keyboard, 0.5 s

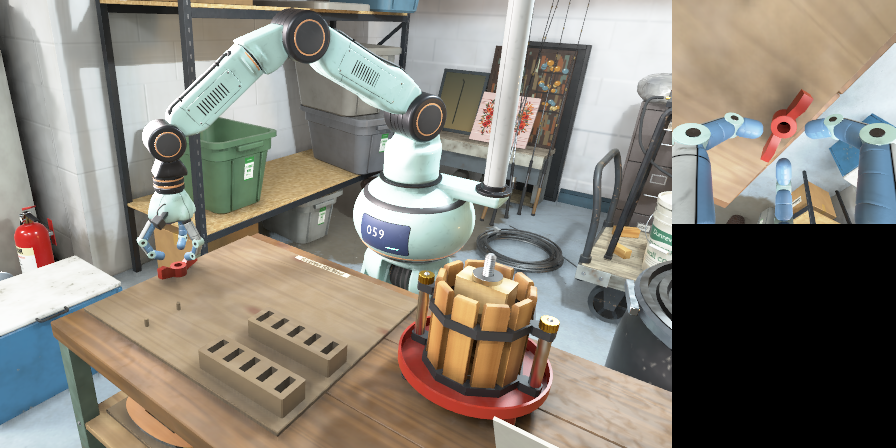R -324 494 952, 1 100 0, -88 1 48, 49, tips 0 -33 134, 28 16 134, -29 16 134. Base. Camera 549, 2 39 92, 100 -4 0

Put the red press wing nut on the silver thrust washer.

> a1 f18 w1 x1 index 0 0 -1 middle 1 0 -1
